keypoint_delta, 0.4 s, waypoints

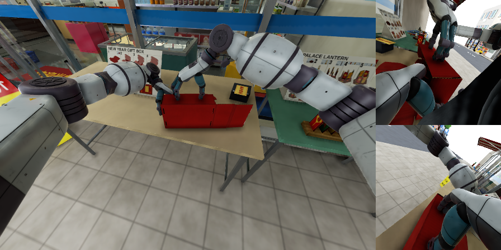R 7 350 501, 0 100 1, -100 0 0, 87, tips 21 5 153, 30 112 154, 6 112 154. L -116 454 500, -8 64 -77, -99 0 10, 38, tips 22 -31 152, 29 -92 154, 6 -88 154. Base. Head 0 48. Camera 1345, 0 74 67, 100 0 0

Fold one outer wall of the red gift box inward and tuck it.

R500500500504500500495500500t500500500i500500500m500500500 L499500499510500499487500501t500492500i500507500m500503500 B500500500
